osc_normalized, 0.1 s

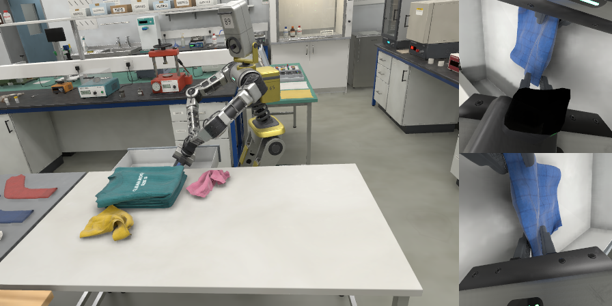R 485 -6 708, 59 -7 -80, 77 -23 59, 20. L 496 99 735, 56 -17 -81, -78 23 -59, 20. Base. Camera 445 1763 1571, -14 -90 -42, -98 19 -8

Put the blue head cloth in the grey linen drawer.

[-0.059, 0.014, 0.022, 0.000, 0.000, 0.000, 0.61, -0.058, 0.016, 0.020, 0.001, 0.002, 0.007, 0.61, 0.000, 0.000, 0.000]
